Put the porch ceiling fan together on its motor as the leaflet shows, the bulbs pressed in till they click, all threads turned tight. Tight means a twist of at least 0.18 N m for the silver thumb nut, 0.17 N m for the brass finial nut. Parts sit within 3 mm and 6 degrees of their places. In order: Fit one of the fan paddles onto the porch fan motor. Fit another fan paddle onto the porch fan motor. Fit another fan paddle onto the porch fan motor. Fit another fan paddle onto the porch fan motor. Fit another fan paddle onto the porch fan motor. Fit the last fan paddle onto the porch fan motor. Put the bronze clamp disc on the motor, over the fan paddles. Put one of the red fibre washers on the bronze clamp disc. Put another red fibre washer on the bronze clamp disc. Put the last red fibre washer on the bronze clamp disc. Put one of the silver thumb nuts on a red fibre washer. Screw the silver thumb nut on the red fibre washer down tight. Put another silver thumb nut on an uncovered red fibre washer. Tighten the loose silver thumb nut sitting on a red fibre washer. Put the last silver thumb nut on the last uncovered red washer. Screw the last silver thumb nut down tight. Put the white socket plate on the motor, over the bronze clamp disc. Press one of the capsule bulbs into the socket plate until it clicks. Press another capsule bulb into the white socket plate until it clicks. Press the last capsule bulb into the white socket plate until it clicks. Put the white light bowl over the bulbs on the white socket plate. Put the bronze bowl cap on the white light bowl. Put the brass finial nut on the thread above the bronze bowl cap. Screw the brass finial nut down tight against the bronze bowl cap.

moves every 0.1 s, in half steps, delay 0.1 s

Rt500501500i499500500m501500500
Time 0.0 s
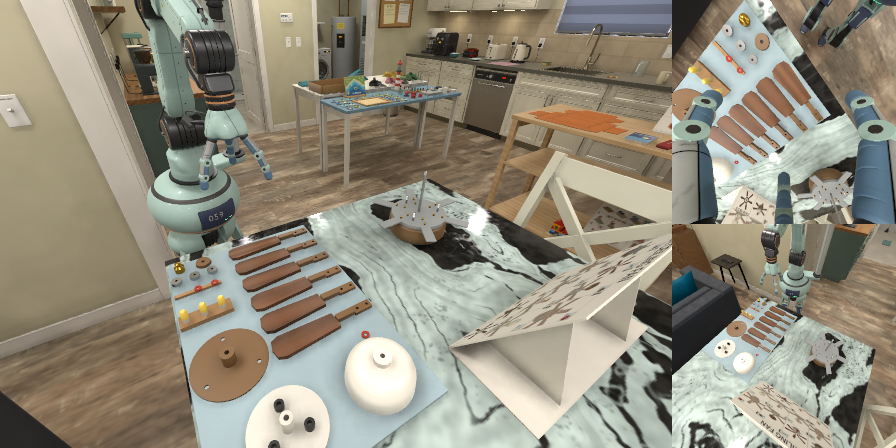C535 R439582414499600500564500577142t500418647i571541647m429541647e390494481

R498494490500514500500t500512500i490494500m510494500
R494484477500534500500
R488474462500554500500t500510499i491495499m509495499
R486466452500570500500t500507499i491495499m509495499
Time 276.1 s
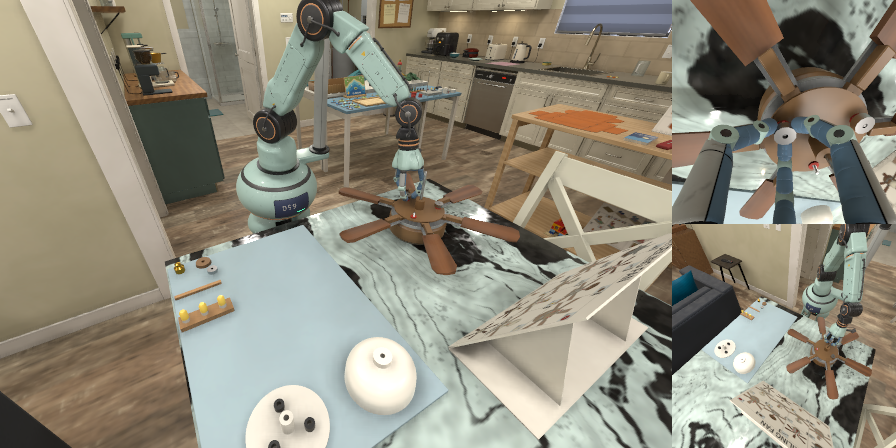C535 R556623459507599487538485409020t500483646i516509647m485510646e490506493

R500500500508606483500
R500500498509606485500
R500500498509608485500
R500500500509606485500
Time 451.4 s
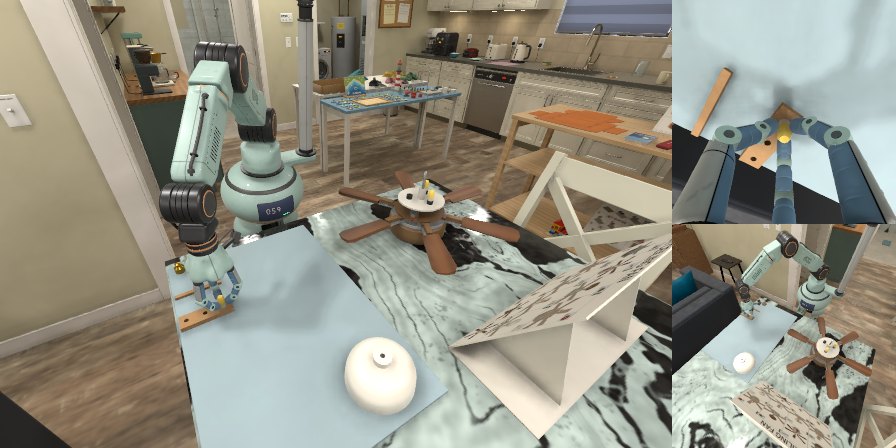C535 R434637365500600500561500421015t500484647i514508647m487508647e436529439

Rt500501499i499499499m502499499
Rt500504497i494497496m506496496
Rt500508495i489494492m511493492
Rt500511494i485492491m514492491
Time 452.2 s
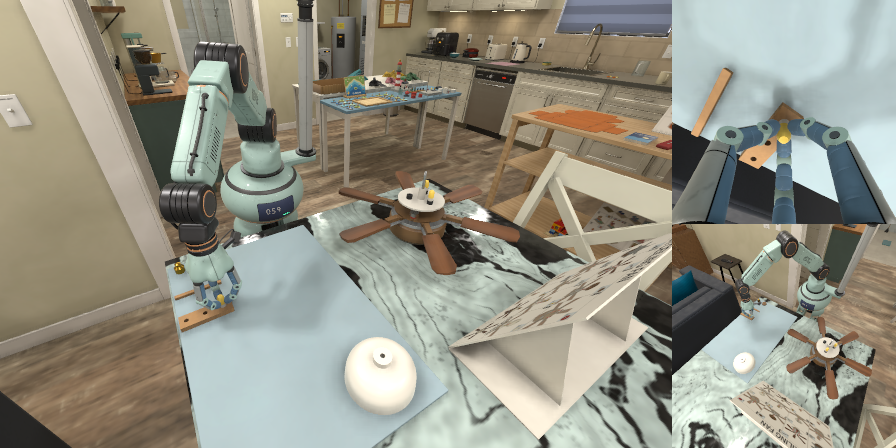C535 R434637365500600500561500421011t500486646i512507646m489506646e436529439

R500488500
R500474502
R510448508500498500500
R525430516500492500500
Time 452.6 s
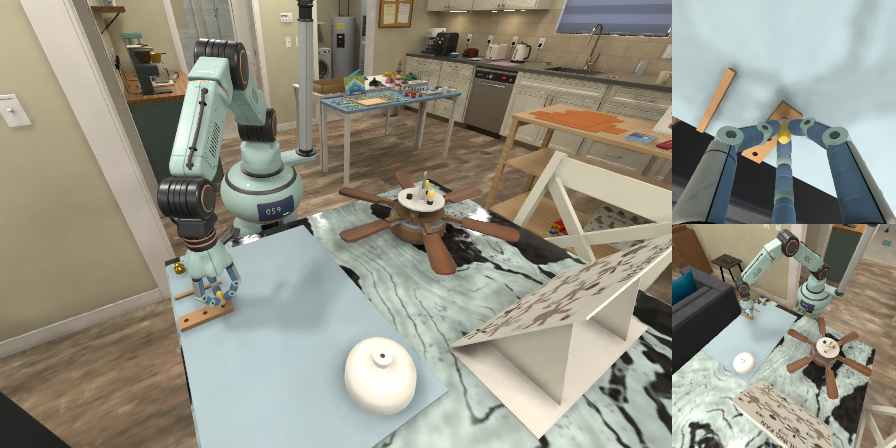C535 R434633366500600500561500421011t500487646i512507646m489507646e436528440

R555432536500484500500
R580448554500478500500
R592458561502476500500
R596464562502474500500
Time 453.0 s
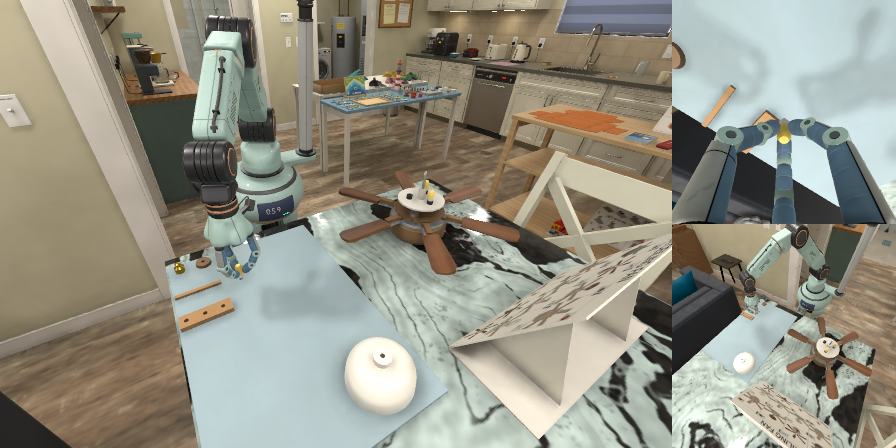C535 R447620375500600499571499430011t500487646i512507646m489507646e440517450

R597466564502474500500
R597466566502474500500
R597466566500474500500
R597466564500472500500
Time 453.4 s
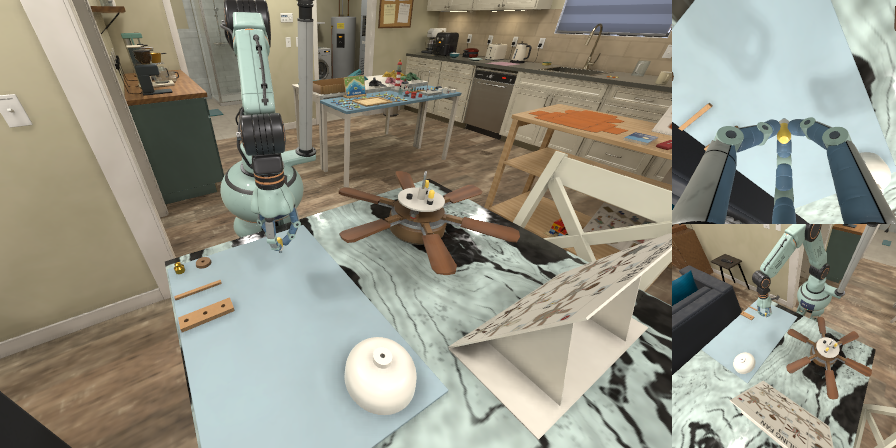C535 R469612389500600500584500445010t500487646i512507646m489507646e448509461

R597466564502472500500
R597466564502474500500
R597466566502474500500
R597466566501474498500
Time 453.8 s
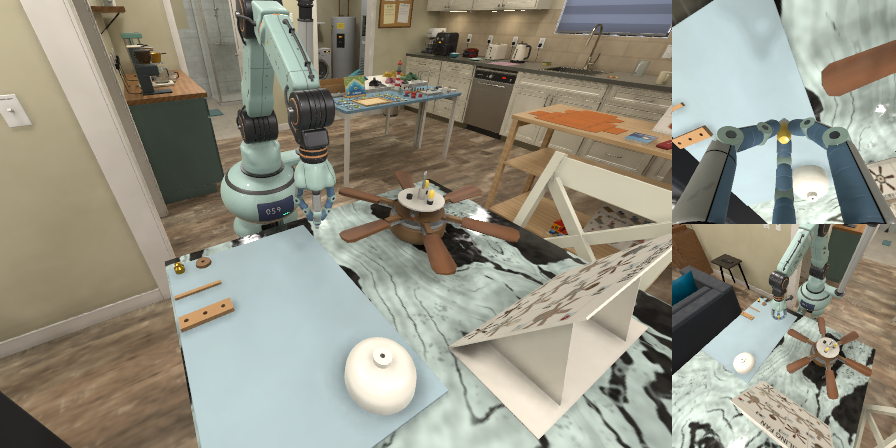C535 R490605403499600499593500464010t500487646i512507646m489507646e454504471

R595464565501474498500
R595466565502474500500
R597466564502474500500
R599466564502472500500
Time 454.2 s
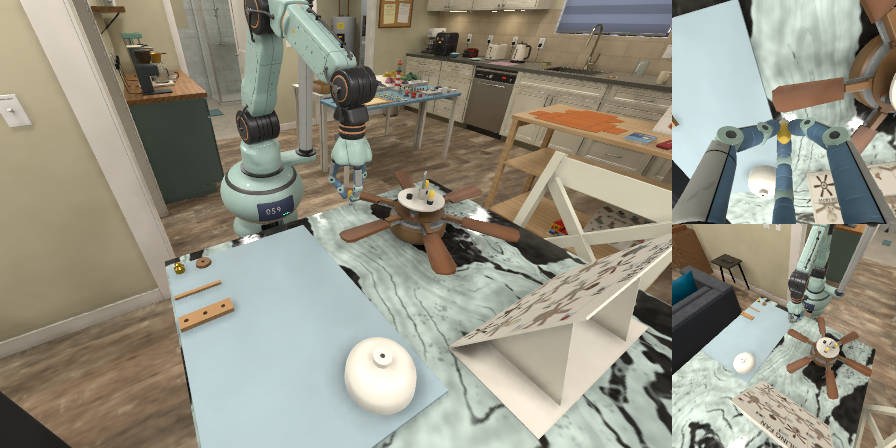C535 R511597417499600499599501483010t500487646i512507646m489507646e459502478

R597466566502472500500
R595466566501474498500
R597466566501474498500
R597470564502474500500
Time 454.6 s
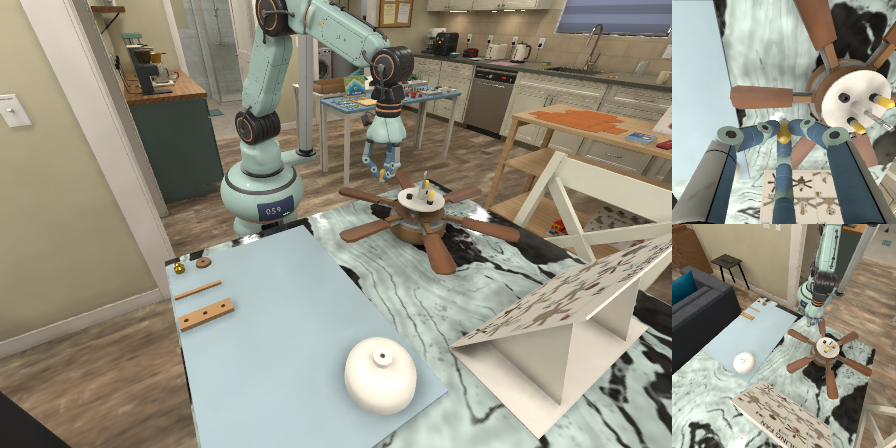C535 R532589432500600500600500504011t500487646i512507646m489507646e466503482

R594484563500474500500
R585504557500476498500
R557538539501484498500
R528568520501492498500
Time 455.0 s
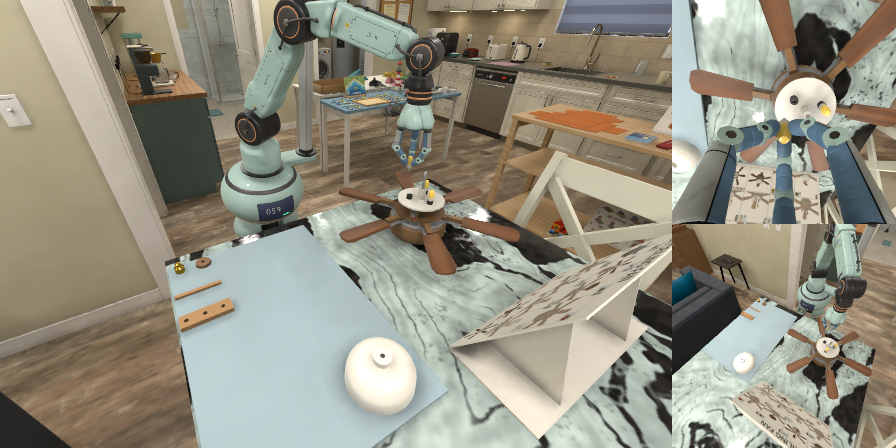C535 R552588444499600499598501522011t500487646i512507646m489507646e476507484

R507570504
R502556500i488492493m513492493
R500532500
hold
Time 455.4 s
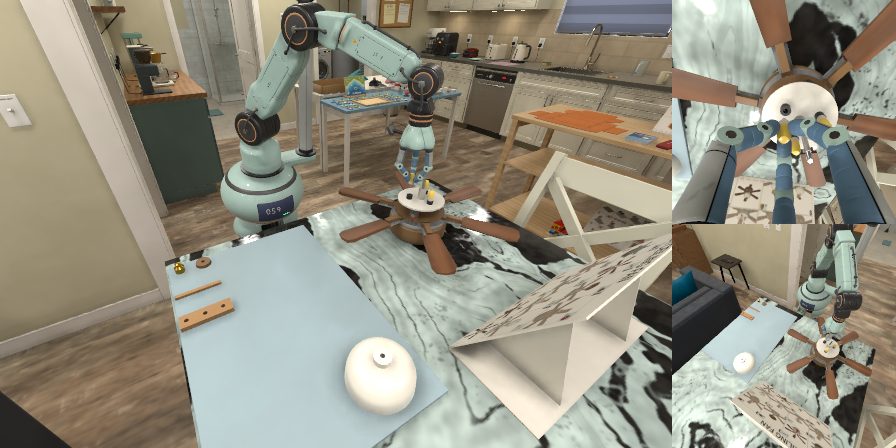C535 R554601446500600500597500524011t500487646i512507646m489507646e481511483

hold
hold
R500510500
R500520502
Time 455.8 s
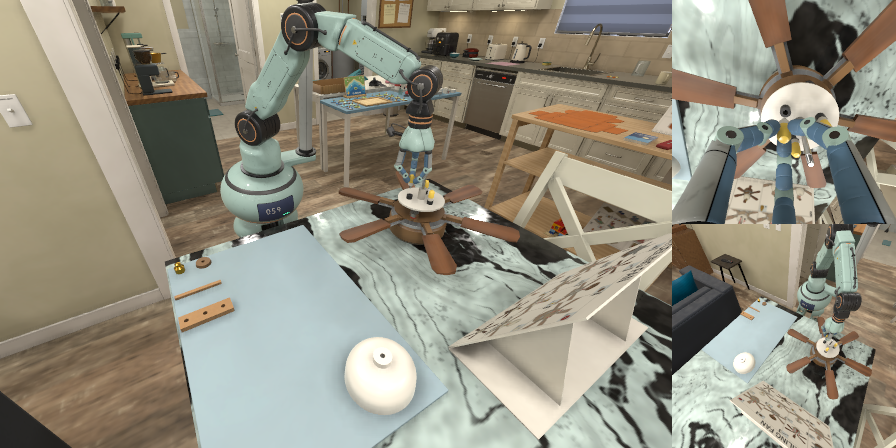C535 R554602446500600500597500524011t500486646i512507646m489507646e481511483

R500524502
R500522502
R500518502
R500514500
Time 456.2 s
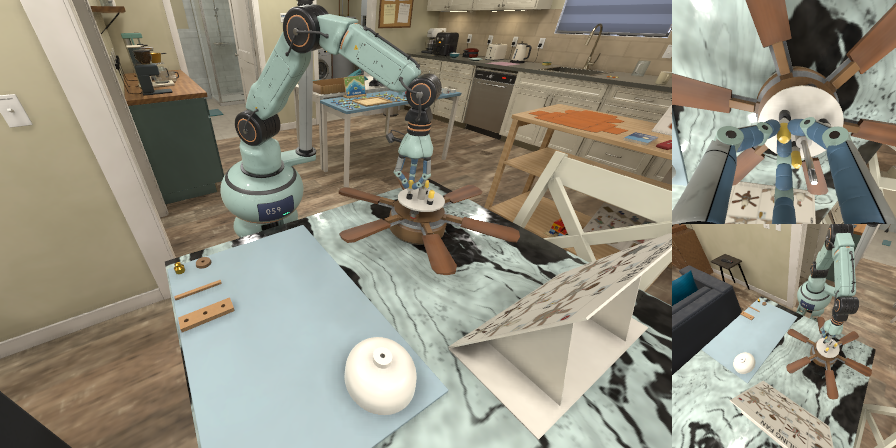C535 R554607446500600500597500524011t500486646i512507646m489507646e482512483

R500510500
R500508500
R500506500
hold
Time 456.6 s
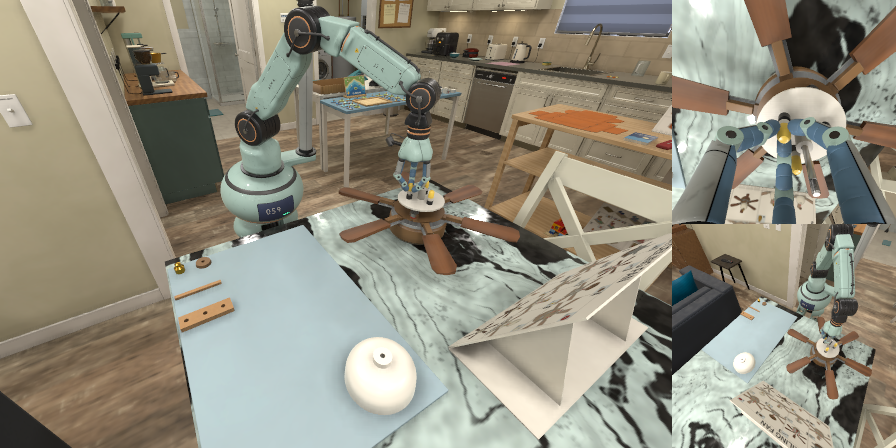C535 R554609446500600500597500524011t500486646i512507646m489507646e483512482

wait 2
R500500500t500516491i480488487m520488486
R500504500t500522487i474484481m526484480
R500508500i473484480m526484479
R500512500
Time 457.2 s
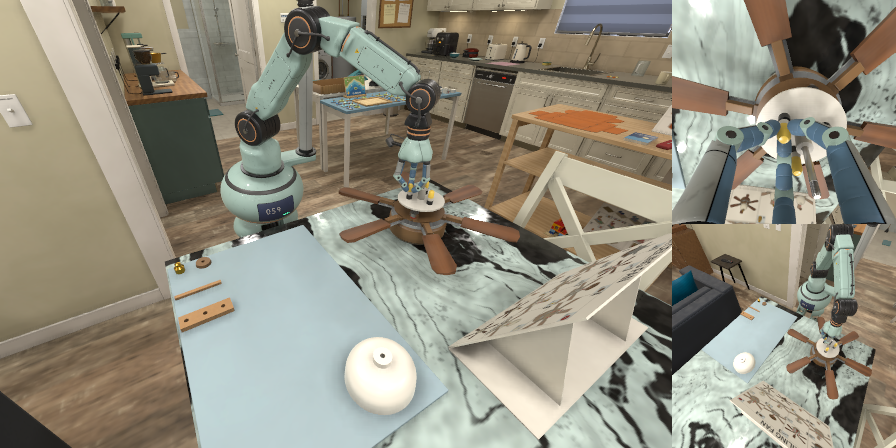C535 R554609446500600500597500524010t500487646i512506646m489506646e483513482

R500514500
R500520500
R500526500
R500530500500500502500
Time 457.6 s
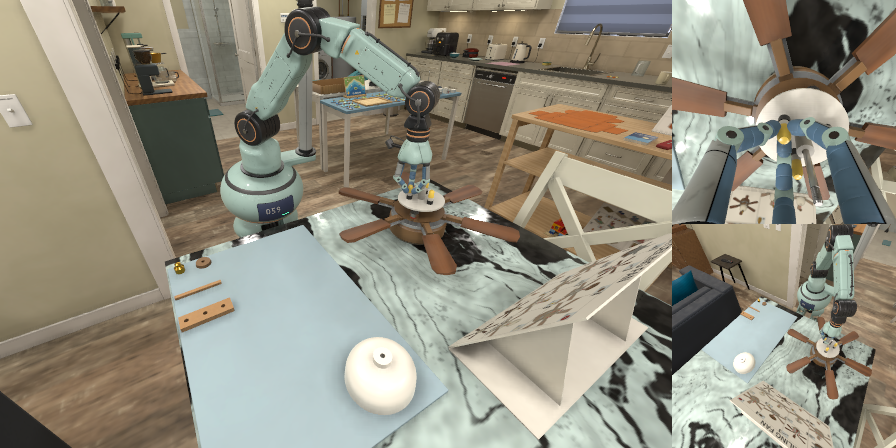C535 R554610446501600500597499524009t500487646i511506646m490506645e483513482

hold
hold
R498518500
R498510500
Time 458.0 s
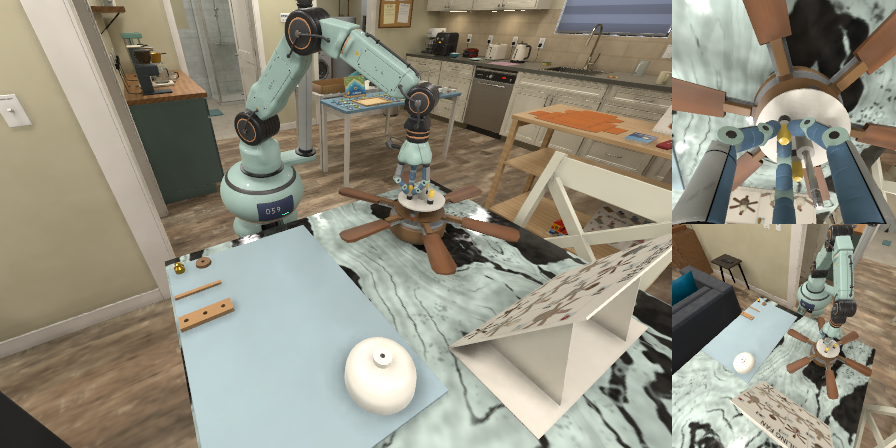C535 R554611446501600500597499524009t500488645i511506645m490506645e483513482

R498502500
R498496500
R498492499
R500488498
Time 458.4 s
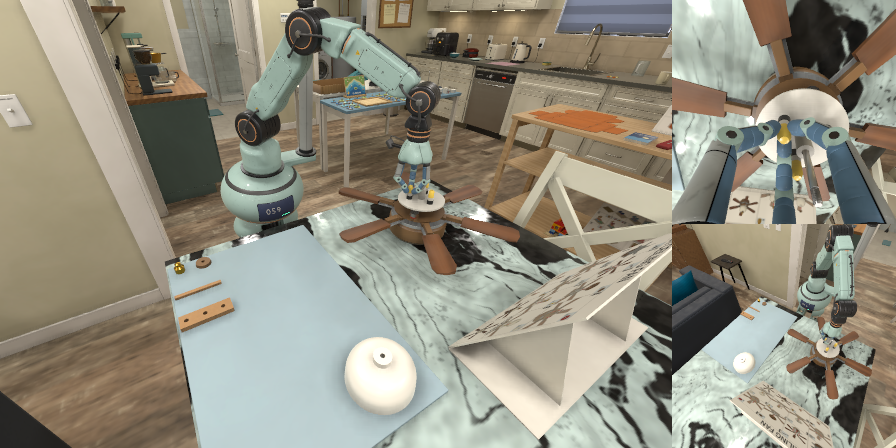C535 R554610446500600500597500524009t500488645i511507646m489506645e483513482

R500490500
hold
hold
hold
R498502499500498500500
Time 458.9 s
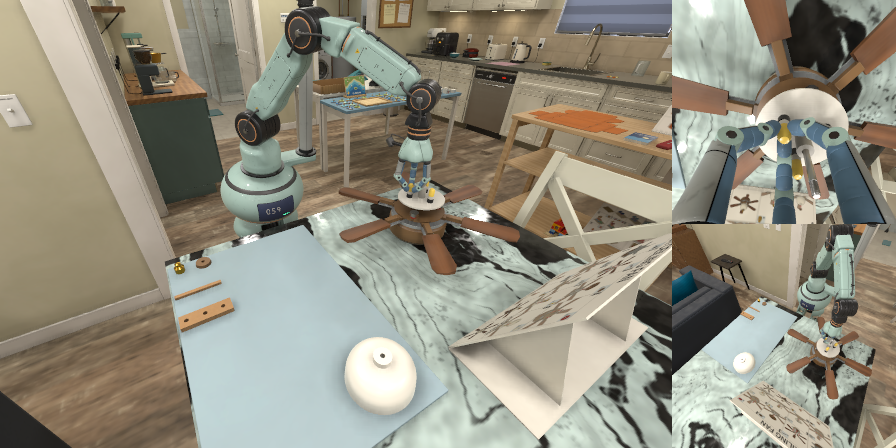C535 R554609446500600500597500524009t500487645i511507646m490506645e483513482

R500506498500496500500
R500508500
hold
R498502500
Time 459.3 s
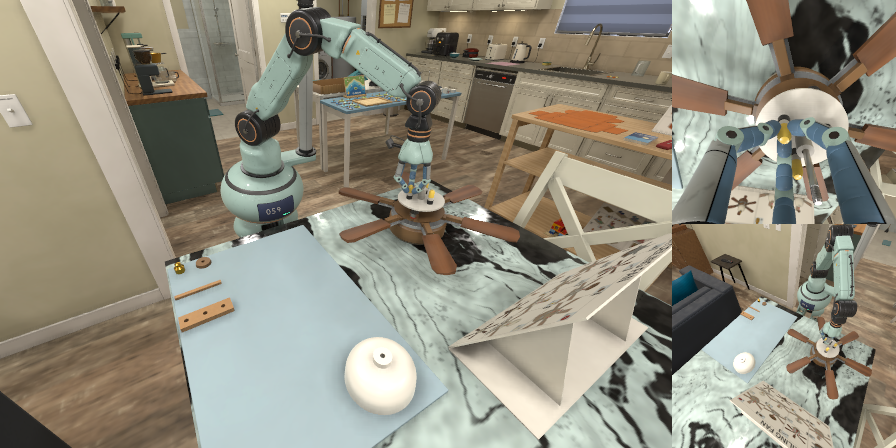C535 R554610446500600500597500526009t500487645i511507646m490506645e483513482

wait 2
Rt500511494i485491491m515491491
Rt500501500i499500500m501500500
Rt500498500i502501500m498501500
Rt500496500i503502500m497502500
Ri503501499m497501499
hold
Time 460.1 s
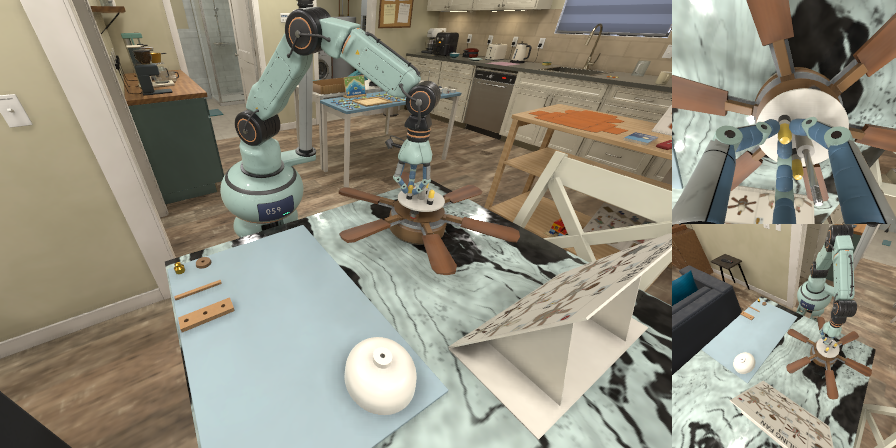C535 R554610446500600500597500526015t500485646i514508646m487508646e483513482

hold
Rt500498501i502501501m498501501
Rm498501501
Rt500498501
hold
Rt500499500m499500500
Rt500499500
R500494500t500488500i510506500m490506500
